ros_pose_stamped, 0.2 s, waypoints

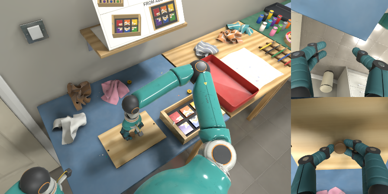R 416 -85 32, 0 0 -100, 0 100 0, 18, tips 0 -19 145, 12 17 146, -12 16 145. L 312 279 72, 0 0 -100, -95 -33 0, 58, tips 0 38 146, 12 -37 147, -12 -38 147. Base. Camera 33 137 862, 50 -38 -78, -56 -82 3
right_pose: {position: {x: 0.4163, y: -0.0847, z: 0.0316}, orientation: {x: 0.000, y: 1.000, z: -0.001, w: 0.001}}
right_gripper: {position: 0.0181}
right_thumb: {thumb_x: 0.0000, thumb_y: -0.0185, thumb_z: 0.1446}
right_index: {index_x: 0.0115, index_y: 0.0172, index_z: 0.1457}
right_middle: {middle_x: -0.0115, middle_y: 0.0162, middle_z: 0.1454}
left_pose: {position: {x: 0.3124, y: 0.2786, z: 0.0717}, orientation: {x: 0.814, y: -0.580, z: -0.001, w: 0.001}}
left_gripper: {position: 0.0581}
left_thumb: {thumb_x: 0.0000, thumb_y: 0.0379, thumb_z: 0.1457}
left_index: {index_x: 0.0115, index_y: -0.0371, index_z: 0.1466}
left_middle: {middle_x: -0.0115, middle_y: -0.0375, middle_z: 0.1467}
base: {forward: 0.0000, left: 0.0000, turn_left: 0.000}

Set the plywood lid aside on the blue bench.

right_pose: {position: {x: 0.4163, y: -0.0847, z: 0.0356}, orientation: {x: 0.000, y: 1.000, z: -0.001, w: 0.001}}
right_gripper: {position: 0.0031}
right_thumb: {thumb_x: 0.0000, thumb_y: -0.0036, thumb_z: 0.1386}
right_index: {index_x: 0.0115, index_y: 0.0052, index_z: 0.1417}
right_middle: {middle_x: -0.0115, middle_y: 0.0053, middle_z: 0.1415}
left_gripper: {position: 0.0580}
left_thumb: {thumb_x: 0.0000, thumb_y: 0.0376, thumb_z: 0.1456}
left_index: {index_x: 0.0115, index_y: -0.0374, index_z: 0.1471}
left_middle: {middle_x: -0.0115, middle_y: -0.0374, middle_z: 0.1470}
